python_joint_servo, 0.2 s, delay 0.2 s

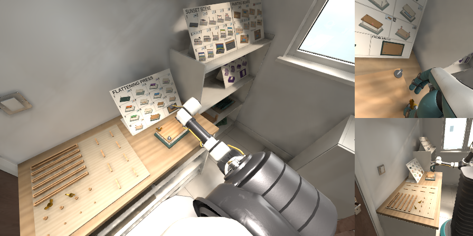R joints 9 32 90 5 -73 47, 469 -492 77, 0 0 -100, 70 -71 0, 36, tips 15 21 124, 24 72 126, 6 72 125, -10 40 66, -22 39 59. Torso joints 424. Base. Head -40 46. Camera 54 -57 707, 53 -44 -72, -64 -77 0
arm.servo_j([0.162, 0.551, 1.575, 0.086, -1.275, 0.829])
arm.gripper.move(0.036)
arm.move_thumb(0.015, 0.021, 0.124)
arm.move_index(0.024, 0.072, 0.126)
arm.move_middle(0.006, 0.072, 0.125)
arm.move_ring(-0.010, 0.040, 0.066)
arm.move_little(-0.022, 0.039, 0.059)
torso.move(0.424)
base.move(0.000, 0.000, 0.000)
head.move(-0.698, 0.804)

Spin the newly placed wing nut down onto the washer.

arm.servo_j([0.237, 0.570, 1.450, 0.114, -1.217, 0.779])
arm.move_index(0.024, 0.073, 0.126)
arm.move_middle(0.006, 0.073, 0.126)
arm.move_ring(-0.010, 0.041, 0.066)
arm.move_little(-0.021, 0.039, 0.059)
